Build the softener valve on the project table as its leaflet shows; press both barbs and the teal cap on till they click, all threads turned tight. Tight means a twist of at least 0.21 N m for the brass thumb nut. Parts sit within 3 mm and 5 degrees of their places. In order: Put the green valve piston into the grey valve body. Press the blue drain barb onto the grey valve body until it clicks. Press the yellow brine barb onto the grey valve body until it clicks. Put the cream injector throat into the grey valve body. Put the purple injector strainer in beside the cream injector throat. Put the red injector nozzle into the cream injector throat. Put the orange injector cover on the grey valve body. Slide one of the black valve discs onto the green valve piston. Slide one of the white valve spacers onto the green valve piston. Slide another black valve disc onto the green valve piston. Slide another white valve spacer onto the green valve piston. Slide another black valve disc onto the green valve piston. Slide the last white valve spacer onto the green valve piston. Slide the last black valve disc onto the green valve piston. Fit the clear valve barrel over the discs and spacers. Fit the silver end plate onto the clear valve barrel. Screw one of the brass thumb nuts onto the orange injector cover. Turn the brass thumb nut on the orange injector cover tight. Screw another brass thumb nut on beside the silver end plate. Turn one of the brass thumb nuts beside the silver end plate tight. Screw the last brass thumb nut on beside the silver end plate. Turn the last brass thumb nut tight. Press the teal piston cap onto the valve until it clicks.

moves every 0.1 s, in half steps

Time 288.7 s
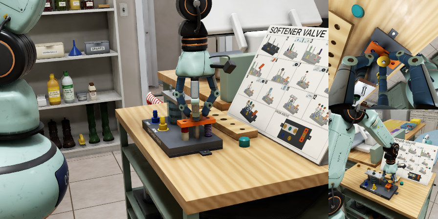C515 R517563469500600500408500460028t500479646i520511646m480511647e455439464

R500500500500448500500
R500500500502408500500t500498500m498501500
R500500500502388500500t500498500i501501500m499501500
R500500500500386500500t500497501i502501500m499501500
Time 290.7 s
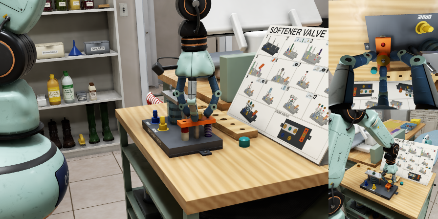C515 R517563469500600501515499599035t500475647i522513646m478512647e455439464

R500500500500386500500
R500500500498384500500
R500500500498386500500
R500500500500384500500
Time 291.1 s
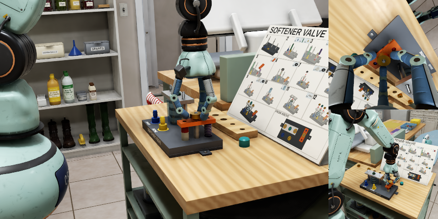C515 R517563469500600500434500575035t500475647i522513646m478512647e455439464

R500500500500384500500
R500500500500392500500
R500500500500432500500
hold
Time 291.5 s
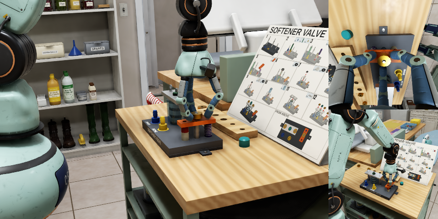C515 R517563469500600500402500522035t500475647i522513646m478512647e455439464

R500500500500496500500
hold
hold
R500500500500504500500t500505500i496498500m504498500
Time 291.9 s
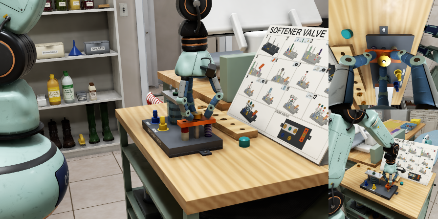C515 R517563469500600500402500522035t500475647i522513646m478512647e455439464

R500500500500506500500
R500500500500514500500t500505500m504498500
R500500500500528500500t500505500i496498500m504498500
R500500500500562500500t500502499i498499499m502499499
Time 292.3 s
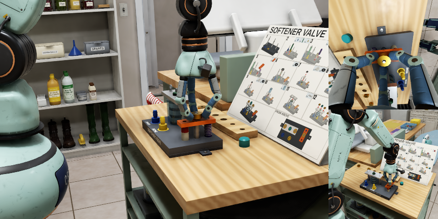C515 R517563469500600500408500539026t500480647i520510647m482511647e455439464

R500500500500596500500t500505498i493497497m506496497
R500500500500610500500t500508496i488495495m510493495
R500500500500614500500t500510495i485494493m513492493
R500500502500612500500t500511494i484494492m514491492
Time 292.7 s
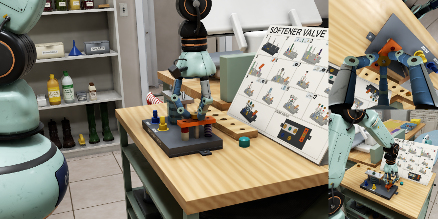C515 R517563469500600500466500594023t500481646i519509646m483510646e455439464

R500500502500614500500t500512495i483494492m514491492
R500500502500614500500
R502498502500616500500t500512495
R502498502500612500500
